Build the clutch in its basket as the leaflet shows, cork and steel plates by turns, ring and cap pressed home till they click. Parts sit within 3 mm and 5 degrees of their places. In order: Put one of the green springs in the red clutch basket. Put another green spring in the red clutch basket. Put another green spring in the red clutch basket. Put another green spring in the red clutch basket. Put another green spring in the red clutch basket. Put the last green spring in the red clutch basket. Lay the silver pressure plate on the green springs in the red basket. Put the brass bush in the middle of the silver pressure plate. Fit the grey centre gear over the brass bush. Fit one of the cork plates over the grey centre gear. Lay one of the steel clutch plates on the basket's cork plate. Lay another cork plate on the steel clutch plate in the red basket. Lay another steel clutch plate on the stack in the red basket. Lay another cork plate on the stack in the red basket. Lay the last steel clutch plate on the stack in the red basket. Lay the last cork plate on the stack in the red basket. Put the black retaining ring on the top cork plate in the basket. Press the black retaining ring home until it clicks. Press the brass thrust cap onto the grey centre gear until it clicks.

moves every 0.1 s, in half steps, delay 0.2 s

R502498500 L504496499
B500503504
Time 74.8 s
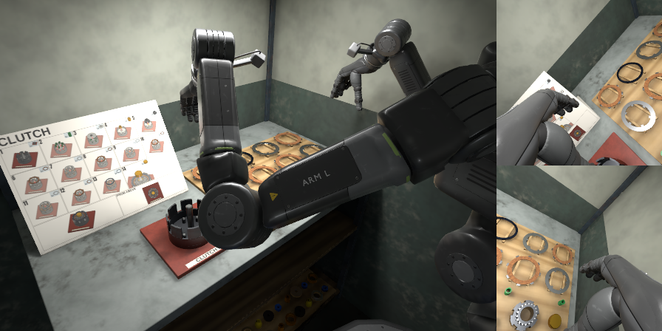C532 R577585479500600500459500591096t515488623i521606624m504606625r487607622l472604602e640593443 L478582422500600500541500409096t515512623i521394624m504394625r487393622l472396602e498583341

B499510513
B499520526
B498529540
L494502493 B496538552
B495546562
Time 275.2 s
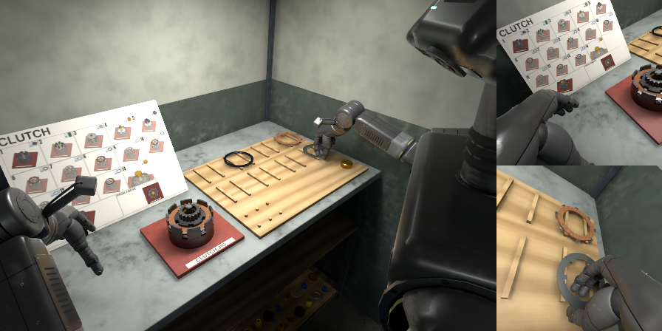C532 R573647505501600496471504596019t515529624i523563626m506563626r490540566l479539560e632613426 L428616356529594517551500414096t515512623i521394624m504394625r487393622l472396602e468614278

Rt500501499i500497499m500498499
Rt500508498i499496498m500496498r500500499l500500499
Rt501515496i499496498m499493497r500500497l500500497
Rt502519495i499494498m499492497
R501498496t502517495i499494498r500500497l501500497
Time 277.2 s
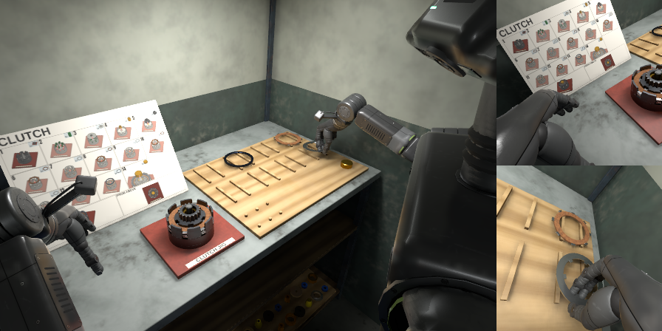C532 R573642505501600495471505596008t515534624i524557625m506559625r490542556l478542551e632611428 L428616356529594517551500414096t515512623i521394624m504394625r487393622l472396602e468614278

R470460470500484498500
R452466452499472496500
R438474437501464496500e500484510
R430478430500460498500
R427480427500458498500
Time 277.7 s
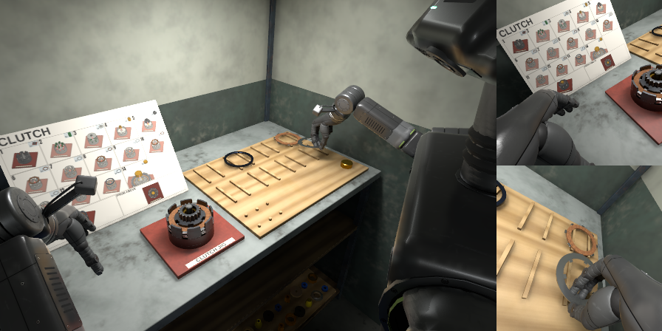C532 R566634498503600495459506591008t515534624i524557625m506559625r490542556l478542551e632609430 L428616356529594517551500414096t515512623i521394624m504394625r487393622l472396602e468614278

R427478427500458498500
R427480427499460496500
R427480427497460497500
R427480427498458499500
R428480429498458499500
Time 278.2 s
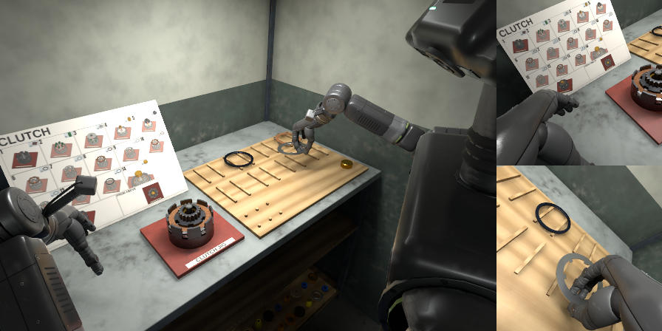C532 R550630482508600497432507573008t515534624i524557625m506559625r490542556l478542551e630604434 L428616356529594517551500414096t515512623i521394624m504394625r487393622l472396602e468614278

R428480429500458498500
R427478427500458498500
R425478427500458498500
R425478427498458499500
R425480427498460499500
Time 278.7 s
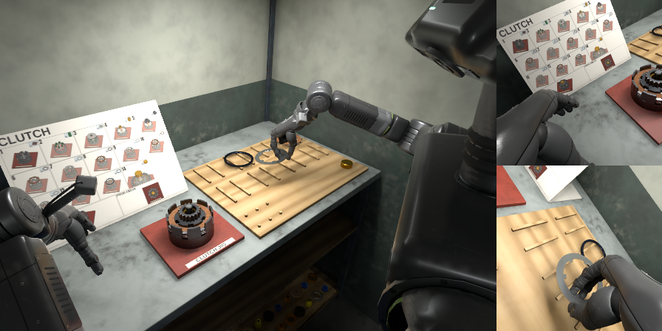C532 R531626465512599499411511544008t515534624i524557625m506559625r490542556l478542551e621598440 L428616356529594517551500414096t515512623i521394624m504394625r487393622l472396602e468614278

R427480425498460499500
R427480425499458496500
R430480428499458496500
R428482429500458498500
R427484427500460498500
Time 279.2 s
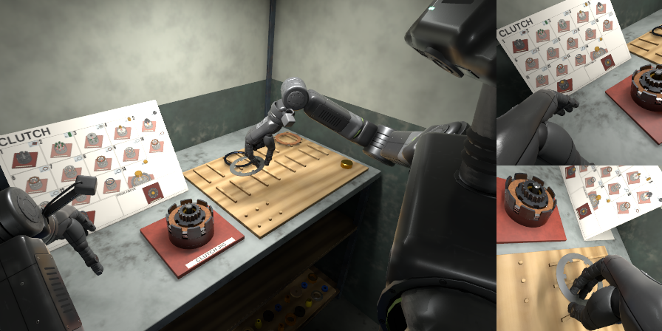C532 R511621445515599503401515506008t515535624i524557625m506559625r490542556l478542551e599604443 L428616356529594517551500414096t515512623i521394624m504394625r487393622l472396602e468614278

R427486425500458498500
R429488426498460499500
R429490426498460499500
R430494428499458496500
R430496428500458498500
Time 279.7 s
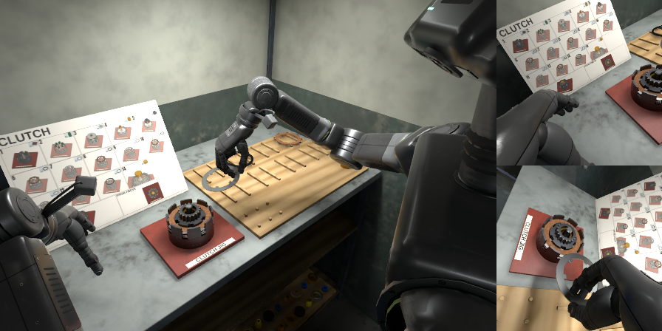C532 R492618427515599508406517471008t515535624i524557625m506559625r490542556l478542551e575606440 L428616356529594517551500414096t515512623i521394624m504394625r487393622l472396602e468614278

R435498433500462498500
R445500441500468498500
R462510460500478498500
R480524478498488500500
R494526491
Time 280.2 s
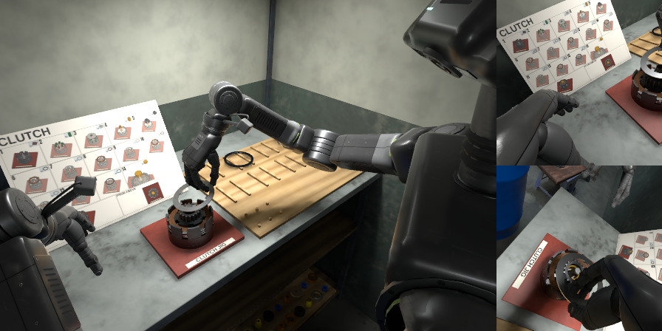C532 R476618411515598513421520442008t515535624i524557625m506559625r490542556l478542551e554604433 L428616356529594517551500414096t515512623i521394624m504394625r487393622l472396602e468614278

R501514498500498502500
hold
hold
R502498500t500514495r500501500
hold
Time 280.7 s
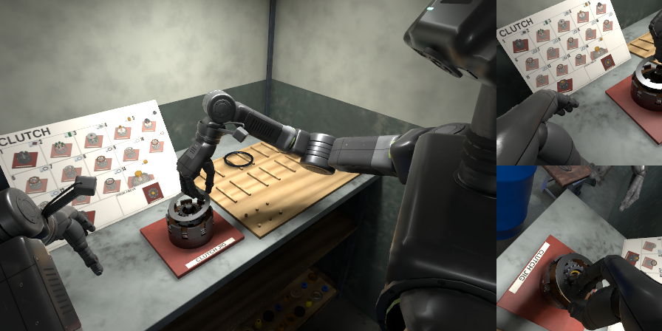C532 R474622410515598513423519439008t515535624i524557625m506559625r490542556l478542551e552605431 L428616356529594517551500414096t515512623i521394624m504394625r487393622l472396602e468614278

hold
hold
R504498501
hold
hold
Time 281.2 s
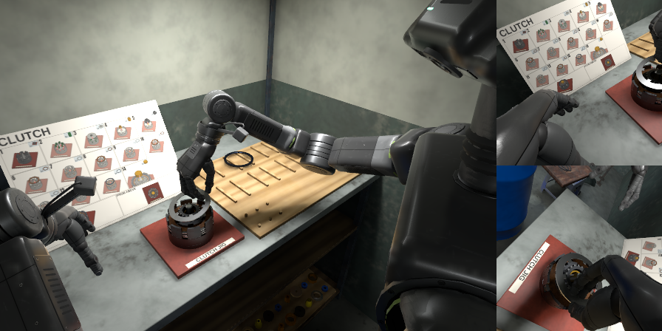C532 R474623410515598513423519439008t514535624i524557625m506559625r490543556l478542551e552605431 L428616356530594517551500414096t515512623i521394624m504394625r487393622l472396602e468614278

hold
R502502500499502502500
R502508500499504502500
R502512500499504502500
R501514498t501511497i499493498m500494498
R501510498500502502500t500504499i500498499m500498499
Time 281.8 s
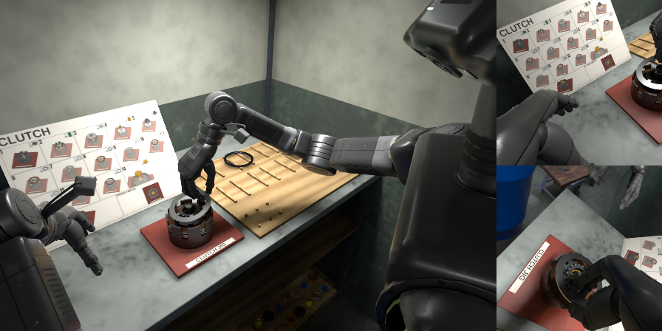C532 R474624410514598512422518440008t514535624i524557625m506559625r490543556l478542551e553606431 L428616356530594517551500414096t515512623i521394624m504394625r487393622l472396602e468614278

Rt500499500i500501500m500501500
Rt500499500i499502500
R502496500t500498500i499502500m500501500
Rt500498500i500502500m500502500
Rt500494500i500507500m500506500r500499501l500499501
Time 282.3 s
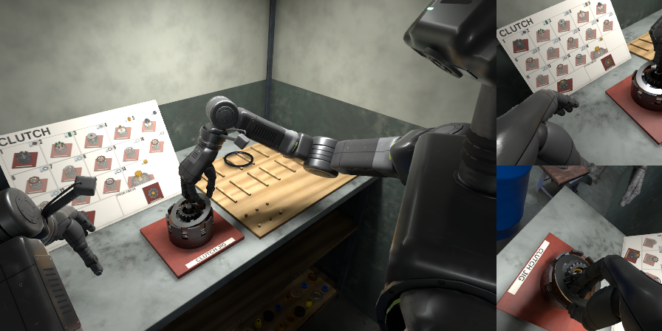C532 R474626410513598512421518441012t514533624i524559626m506561626r490543556l478542551e554608431 L428616356530594517551500414096t515512623i521394624m504394625r487393622l472396602e468614278

Rt501494500i500509499m500507499r500500503
Rt501496500i500506499m500505499r500498506l500499504
Ri500502500m500502499r500499503l500499504
Rr500497504l501499506
Rm500499500r500499505
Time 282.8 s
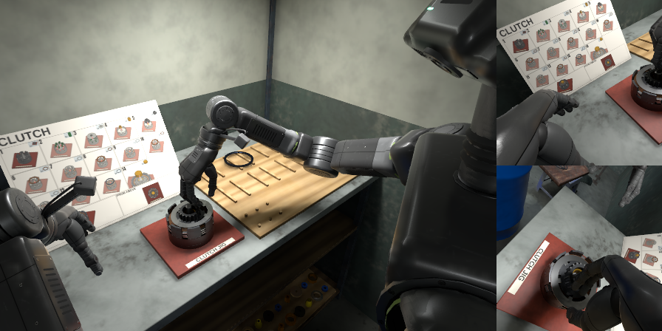C532 R474626410513598512421518441026t515527624i524568625m506568625r490542559l478541552e554608431 L428616356529594517551500414096t515512623i521394624m504394625r487393622l472396602e468614278

Rl501499504
Rr500500502l500500502
Rr500500501
hold
R502498500499500502500
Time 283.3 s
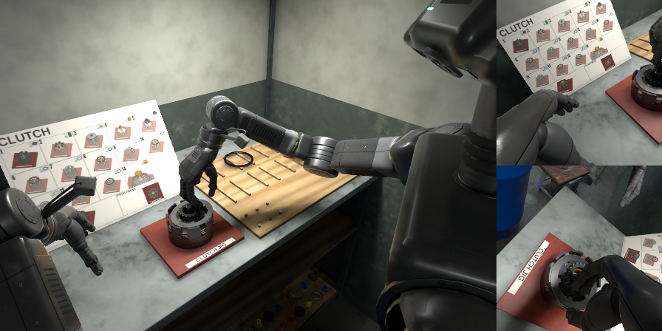C532 R474626410513598512421518441026t515527624i524567626m506567625r490540565l479539559e554608431 L428616356530594517551500414096t515512623i521394624m504394625r487393622l472396602e468614278

R504498501495498505500
R505500503490498511500
R505500505484496518500
R507502504479496523500
R510502506477494526500
R510504506475494526500
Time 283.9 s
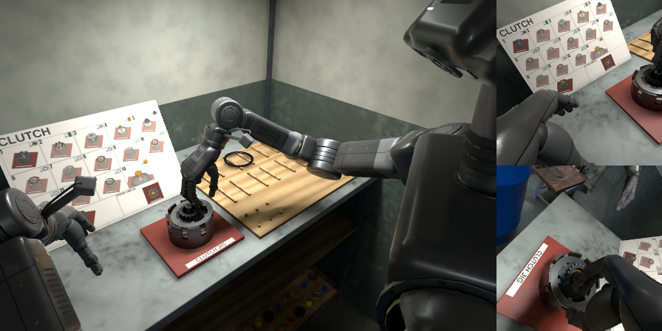C532 R475626410506600506421508439026t515527624i524567626m506567625r490540566l478539559e558610431 L428616356530594517551500414096t515512623i521394624m504394625r487393622l472396602e468614278

R508504506476494528500
R508504506477496526500
R507504504481496523500
R507504503482498521500
R506506501482498521500
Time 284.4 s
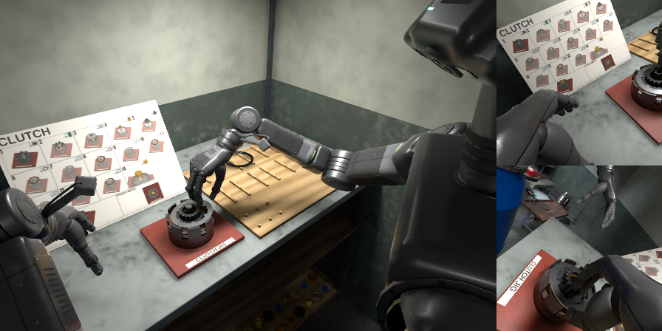C532 R475627411483597485426478437026t515527624i524567626m506567625r490540566l478539559e569619431 L428616356530594517551500414096t515512623i521394624m504394625r487393622l472396602e468614278

R506506501484500518500
R506506499487500515500
R501502498492500510500
R496500493
R490498492498500500500
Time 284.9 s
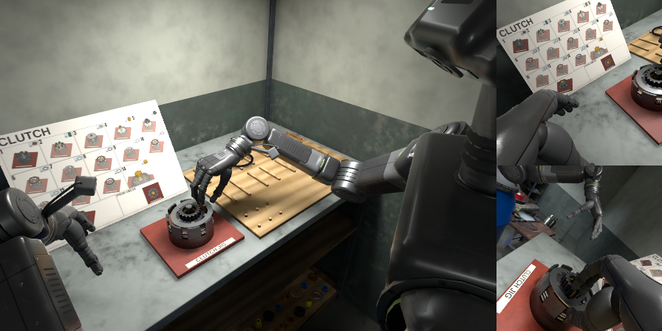C532 R476629411468590472432457441026t515527624i524567626m506567625r490540566l478539559e576625427 L428616356529594517551500414096t515512623i521394624m504394625r487393622l472396602e468614278

R489498490
R492498494
R497498495
hold
hold
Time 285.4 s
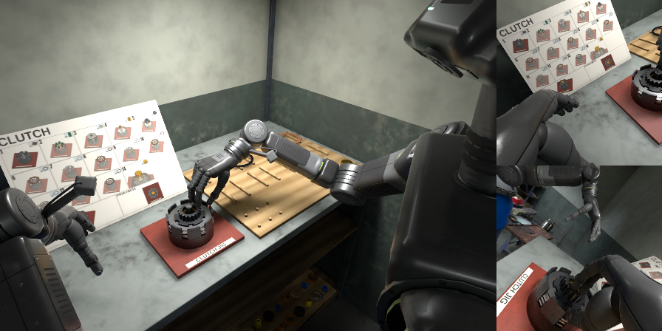C532 R474629410466589470433454442026t515527624i524567626m506567625r490540566l478539559e574626426 L428616356529594517551500414096t515512623i521394624m504394625r487393622l472396602e468614278

hold
hold
R502482500502500500500
R502468500503502497500
R500464498510506489500
R499474496516508480500
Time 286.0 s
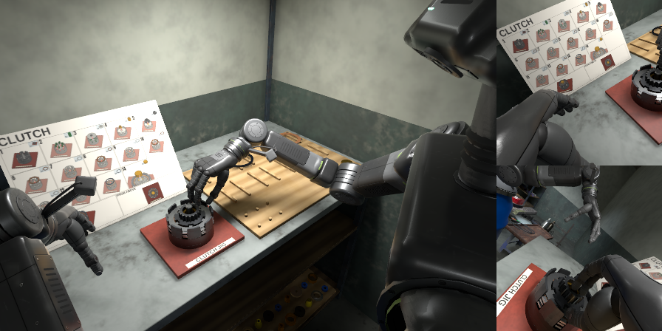C532 R474628409466589470433455441026t515527624i524567626m506567625r490540566l478539559e574626426 L428616356529594517551500414096t515512623i521394624m504394625r487393622l472396602e468614278

R499480496517510477500
R500484498516510482500
R509486510511510487500
R521488528506512490500
R540492556496518499500t500499500
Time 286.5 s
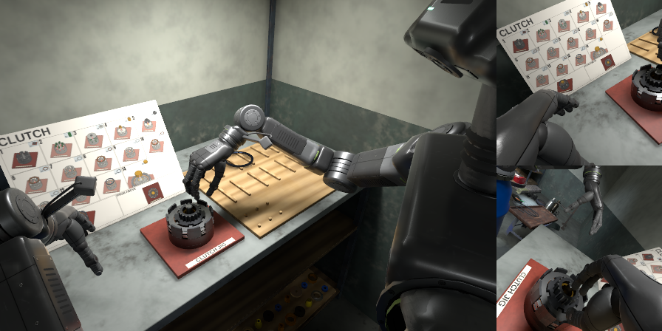C532 R474622410478596484423473442026t515527624i524567626m506567625r490540566l478539559e569619431 L428616356530594517551500414096t515512623i521394624m504394625r487393622l472396602e468614278

R554496580489524507500
R563500594488528509500
R566502597487528507500
R566504595490528502500
R564506596492530500500e571498504
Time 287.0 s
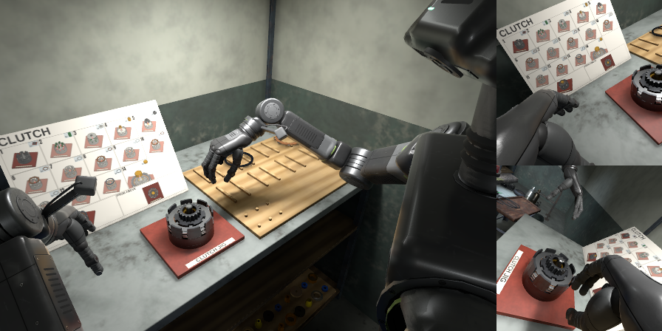C532 R485621427474595483414469459027t515526624i524567626m506567625r490540566l478539559e582618434 L428616356529594517551500414096t515512623i521394624m504394625r487393622l472396602e468614278

R563508594495532495500
R563512594498534490500
R561512592501534487500
R561514592501536487500
R561514592499534488500
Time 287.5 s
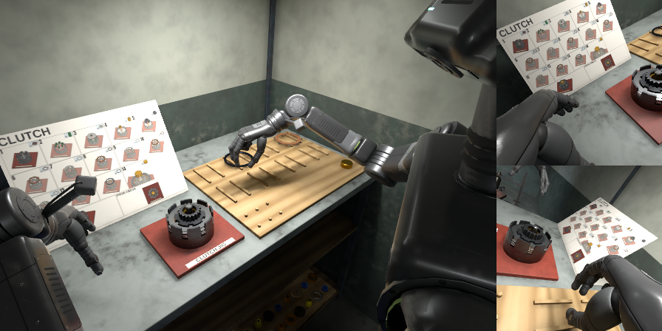C532 R501624451472595485406470486027t515526624i524567626m506567625r490540566l478539559e600617436 L428616356529594517551500414096t515512623i521394624m504394625r487393622l472396602e468614278

R561514592499534486500
R560512591501534485500
R560512591501536485500
R561512592501534487500
R561514592501534487500
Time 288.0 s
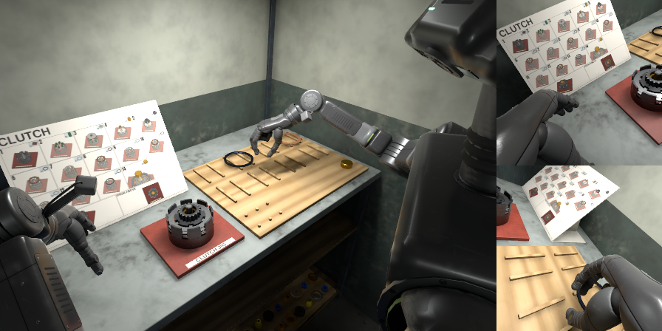C532 R517628476480598492403481516027t515526624i524567626m506567625r490540566l478539559e611611438 L428616356529594517551500414096t515512623i521394624m504394625r487393622l472396602e468614278

R559512593501534487500
R559512593501536485500
R559512593501536485500
R561512592501536485500
R561512594501534487500
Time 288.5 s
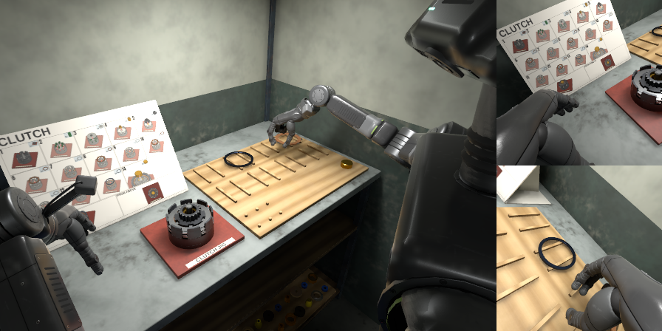C532 R531632497488599496409491541027t515526624i524567626m506567625r490540566l478539559e614605440 L428616356529594517551500414096t515512623i521394624m504394625r487393622l472396602e468614278

R561514592501534487500
R558514589501534487500
R552512580501530487500
R537506559500522490500
R526502539501516494500
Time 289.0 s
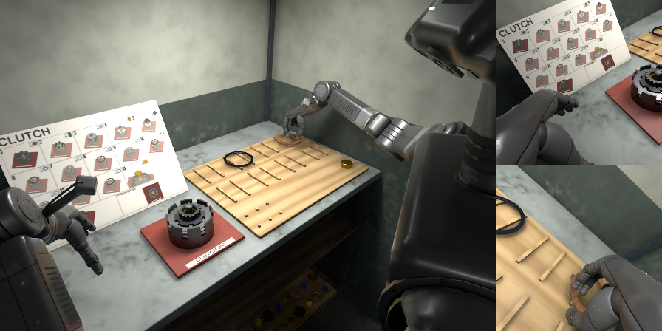C532 R548636523499600497427502569027t515526624i524567626m506567625r490540566l478539559e608600444 L428616356529594517551500414096t515512623i521394624m504394625r487393622l472396602e468614278

R513500520
hold
R500496498502500500500
hold
hold
